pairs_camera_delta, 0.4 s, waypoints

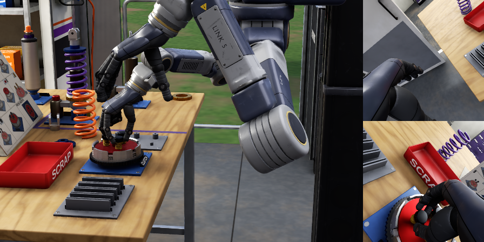R -171 45 1648, 1 96 29, -97 8 -23, 21, tips 14 28 124, 25 64 125, 5 64 125, -10 41 56, -22 41 52. L -84 -50 1121, 1 96 29, 99 3 -14, 96, tips 15 12 123, 21 -106 124, 4 -106 125, -13 -107 122, -28 -104 102. Base. Camera 603, -1 -96 -29

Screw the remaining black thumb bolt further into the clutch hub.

R: position x=+0 y=-1 z=+0 rotation rx=+0.0 ry=-1.0 rz=-0.4 grip=+15 thumb thumb_x=+1 thumb_y=-7 thumb_z=+0 index index_x=+0 index_y=+8 index_z=+0 middle middle_x=+1 middle_y=+9 middle_z=+0 ring ring_x=+0 ring_y=-1 ring_z=+5 little little_x=+1 little_y=-1 little_z=+4 | L: position x=+0 y=+0 z=+0 rotation rx=+0.0 ry=+0.0 rz=+0.1 | base forward=+0 left=+0 turn_left=+0.0
